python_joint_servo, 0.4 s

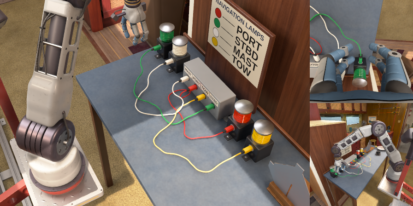R joints -37 29 93 0 58 -58, 751 352 150, 0 0 -100, -9 100 0, 36, tips 18 -27 147, 18 26 147, -18 26 146, -18 -26 146. Torso joints 391. Base. Camera 238 -765 1100, 32 60 -74, 87 -48 -2
arm.servo_j([-0.650, 0.500, 1.623, 0.001, 1.013, -1.016])
arm.gripper.move(0.036)
arm.move_thumb(0.018, -0.027, 0.147)
arm.move_index(0.018, 0.026, 0.147)
arm.move_middle(-0.018, 0.026, 0.146)
arm.move_ring(-0.018, -0.026, 0.146)
torso.move(0.391)
base.move(0.000, 0.000, 0.000)

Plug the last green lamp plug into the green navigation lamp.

arm.servo_j([-0.697, 0.400, 1.700, 0.003, 1.042, -0.970])
arm.move_index(0.018, 0.027, 0.147)
arm.move_middle(-0.018, 0.027, 0.146)
